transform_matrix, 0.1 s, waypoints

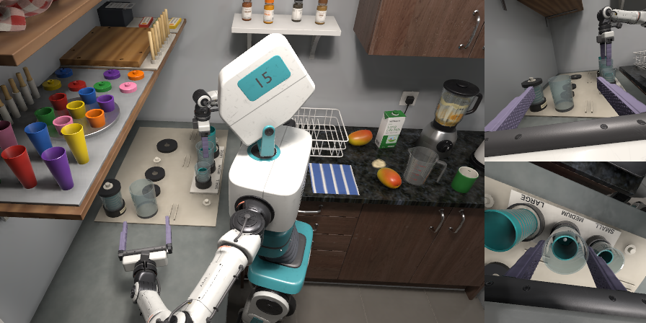R 414 -331 143, 0 0 -100, -45 89 0, 82. L 422 172 188, 47 -88 0, -88 -47 0, 128. Base. Camera -104 815 1105, 22 -74 -64, -96 -29 1
right matrix: -0.895 -0.447 0.001 0.414 -0.447 0.895 0.002 -0.331 -0.002 0.001 -1.000 0.143; gripper: 0.082
left matrix: -0.004 -0.883 0.469 0.422 -0.001 -0.469 -0.883 0.172 1.000 -0.004 0.001 0.188; gripper: 0.128
base: 0.000 0.000 0.000

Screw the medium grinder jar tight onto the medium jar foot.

right matrix: -1.000 0.030 0.002 0.413 0.030 1.000 0.002 -0.331 -0.002 0.002 -1.000 0.142; gripper: 0.077
left matrix: -0.004 -0.883 0.469 0.422 -0.001 -0.469 -0.883 0.172 1.000 -0.003 0.001 0.188
